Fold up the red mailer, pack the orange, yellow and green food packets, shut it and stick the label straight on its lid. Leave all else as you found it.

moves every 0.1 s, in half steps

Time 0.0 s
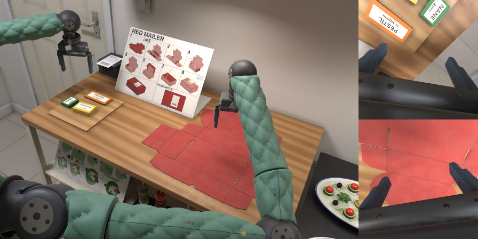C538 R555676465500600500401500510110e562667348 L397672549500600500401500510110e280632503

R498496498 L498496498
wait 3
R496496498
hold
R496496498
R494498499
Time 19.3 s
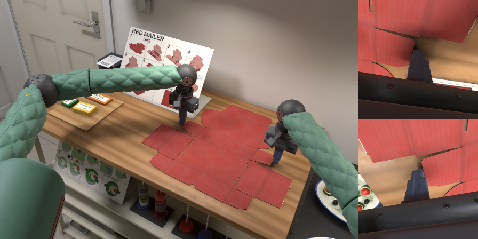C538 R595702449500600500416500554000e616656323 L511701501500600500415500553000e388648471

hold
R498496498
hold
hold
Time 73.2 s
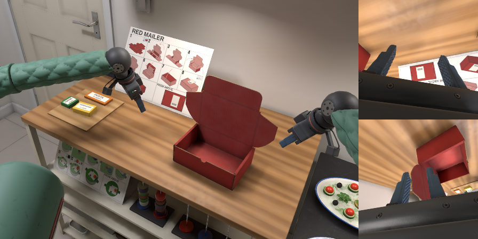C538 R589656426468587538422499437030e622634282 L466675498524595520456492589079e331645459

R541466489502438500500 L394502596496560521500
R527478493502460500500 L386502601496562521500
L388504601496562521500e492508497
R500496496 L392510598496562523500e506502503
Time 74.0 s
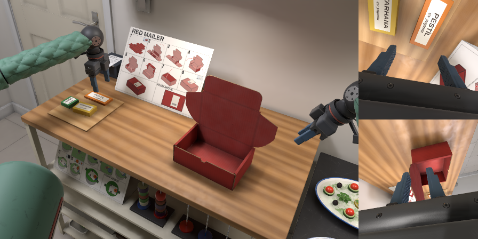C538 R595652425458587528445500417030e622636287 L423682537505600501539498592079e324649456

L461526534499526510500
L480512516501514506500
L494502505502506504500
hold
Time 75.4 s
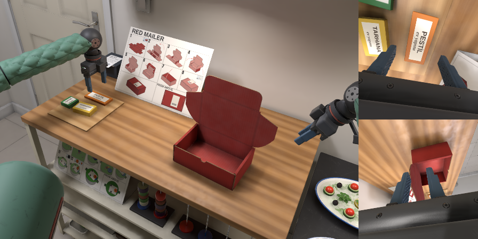C538 R596652425458587528445500417030e622636287 L418687542500600500550500586079e325651457

L498578500e507524505
L500556498e509516505
L500532496
R500496496
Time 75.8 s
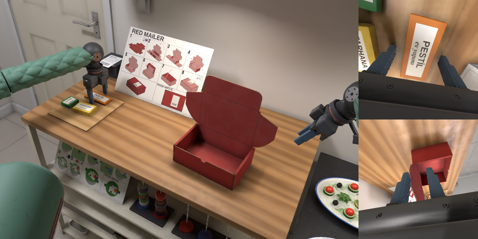C538 R596652425458587528445500417030e622636287 L418701542500600500550500586079e324654457

hold
R500498496 L500496498500502500473
hold
hold
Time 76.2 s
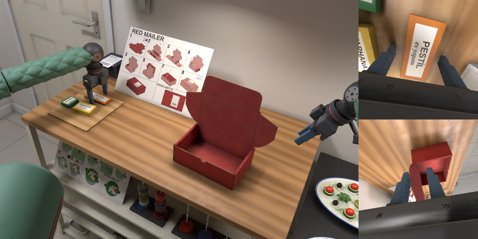C538 R595652425458587528445500417030e622636287 L418701542500600500551500586071e324654457

hold
hold
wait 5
L498494496
hold
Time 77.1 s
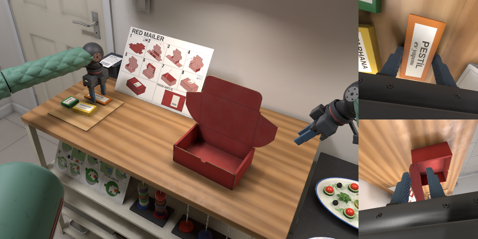C538 R595652425458587528445500417030e622636287 L418701542500600500551500586054e324654457

hold
hold
L500456498
L502412498500498500500
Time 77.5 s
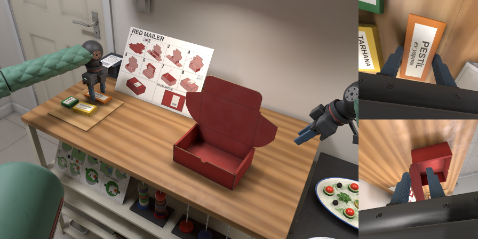C538 R595652425458587528445500417030e622636287 L417696542500600500551500586054e324654457

L511372489500494500500
L527366473500486500500e536454512
L562396441500470500500e538462514
L593442413500454500500e542472516
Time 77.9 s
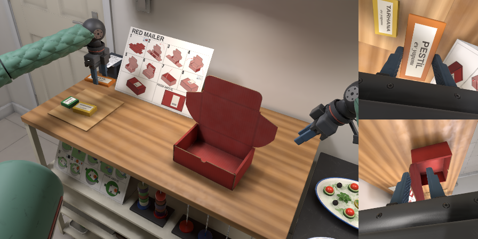C538 R595652425458587528445500417030e622635286 L426673534500600500537500593054e327645458

L610482398500446500500e546488519
L619492392500442500500e555492522
L619498390500442500500e561490524
L613500391500442500500e565488523
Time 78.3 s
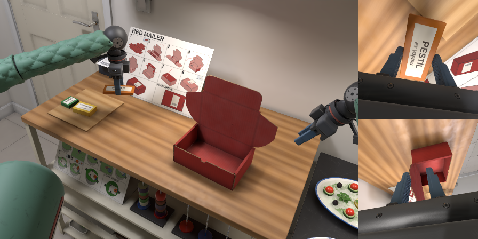C538 R596652425458587528445500417030e622636287 L450672513500600501497499600054e335642461

L615498391500442500500e573488524
L617498391498442498500e583484525
L615498393498444498500e591484524
L613498393500444498500e597482522
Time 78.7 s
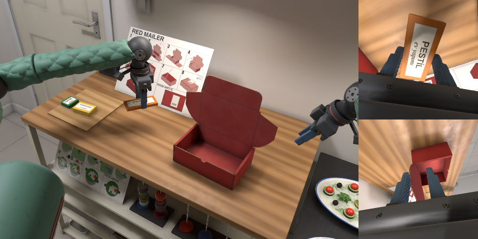C538 R596652425458587528445500417030e622636286 L474672491500600500457500590054e349638465

L619498392500442500500e607480521
L620498400500442500500e617480517
L625500410498444498500e624478513
L632504415500446498500e634480508
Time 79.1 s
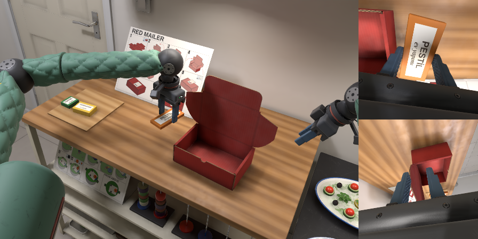C538 R596652424458586528445500417030e622636286 L500673471500600500425500566054e371632468

L632502421500464498500e641486503
L634504421500482498500e646492496
L632504423e648498490
L629504428e645500482
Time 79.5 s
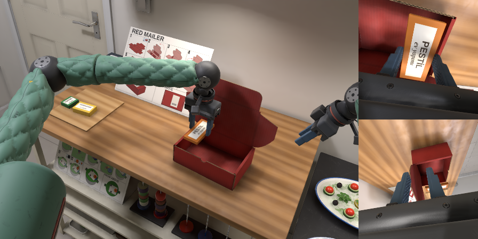C538 R596652425458586528445500417030e622636286 L528674455500600500417500556054e399629467

L615506433e633504480
L596512443e612508478
L562522463
L534526480
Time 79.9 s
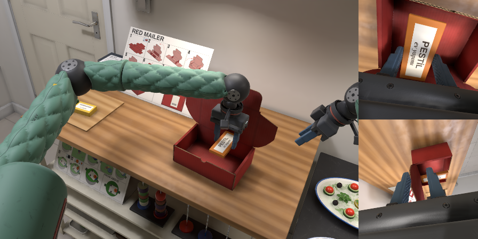C538 R596652424458586528445500417030e622635287 L546678445500600500417500556054e420628463

L511516493
L500504498
hold
hold
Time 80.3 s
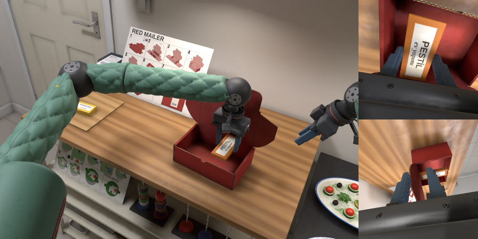C538 R596652424458587528445500417030e622635287 L547680445500600500417500556054e422630463

hold
L498496500
L496496502
L494496503
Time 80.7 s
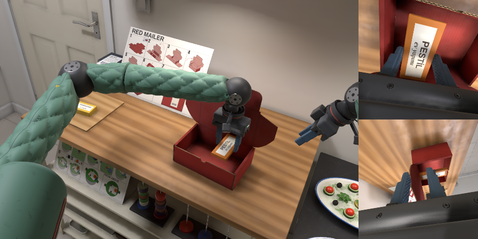C538 R596652424458586528445500417030e622635287 L548680445500600500417500556054e422630463

hold
hold
hold
L498528500
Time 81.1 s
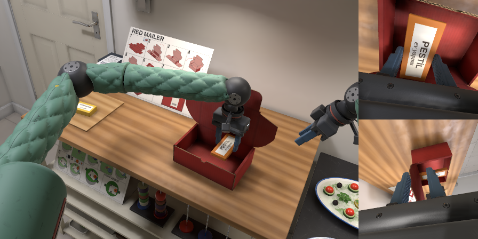C538 R596652424458586528445500417030e622635287 L547680445500600500417500556054e422630463

L498560500
L496582500e513550509
L496578500e513546507
L498564498e515542504
